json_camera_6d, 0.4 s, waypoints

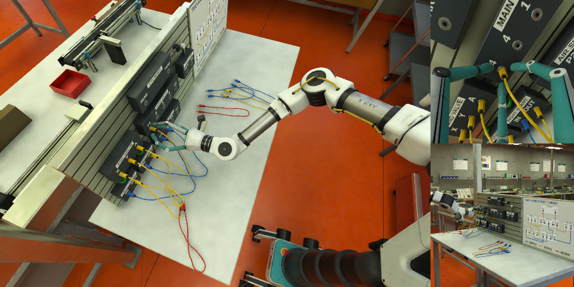R -227 -55 808, -92 -26 28, 11 52 84, 34, tips 0 -24 199, 20 12 199, -20 12 199. Base. Camera 899, 2 -49 -87
{"arm": {"position": [-0.227, -0.055, 0.808], "rotation": [0.365, -0.812, 0.456, 0.113, 0.525, 0.844], "gripper": 0.034, "thumb": [0.000, -0.024, 0.199], "index": [0.020, 0.012, 0.199], "middle": [-0.020, 0.012, 0.199]}, "base": [0.000, 0.000, 0.000]}

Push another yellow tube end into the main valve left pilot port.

{"arm": {"position": [-0.169, -0.026, 0.778], "rotation": [0.350, -0.823, 0.447, 0.192, 0.530, 0.826], "gripper": 0.035, "thumb": [0.000, -0.024, 0.199], "index": [0.020, 0.012, 0.199], "middle": [-0.021, 0.012, 0.199]}, "base": [0.000, 0.000, 0.000]}
